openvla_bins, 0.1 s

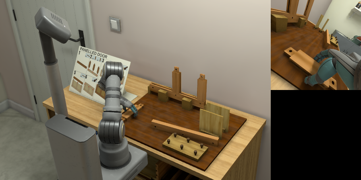R -26 121 2110, 22 70 68, 77 30 -56, 58, tips 12 4 105, 20 74 105, 5 74 106. Base. Camera 1269, -6 -84 -54

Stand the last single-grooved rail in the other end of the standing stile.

128 129 128 128 128 128 156 128 130 128 128 126 128 128 126 128 128 128 128
